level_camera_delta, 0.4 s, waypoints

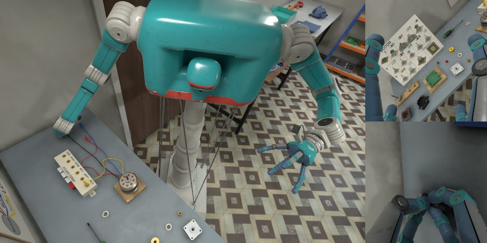R -595 878 655, -51 74 44, -4 48 -87, 2, tips 0 -2 120, 13 0 121, 0 13 121, -5 0 123. L 338 519 273, -80 37 -48, -56 -15 82, 126, tips 0 73 123, 73 0 123, 0 -73 123, -73 0 123. Base. Camera 896, 6 76 65, 100 -8 0

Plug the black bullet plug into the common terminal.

R520470480484508494498t500517487i473500480m500473480r530500473 L500500500 B500500500
